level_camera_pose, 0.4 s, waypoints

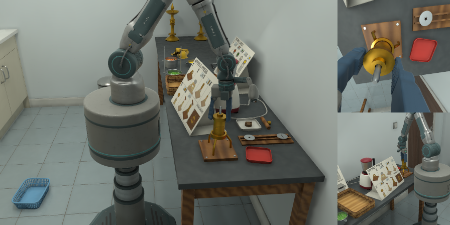R 244 650 1225, 7 99 -7, 94 -9 -32, 58. Base. Camera 825, 0 45 89, 100 1 0
R561663556507599493594491468058 B500500500

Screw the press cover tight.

R559663553502599490566491425046
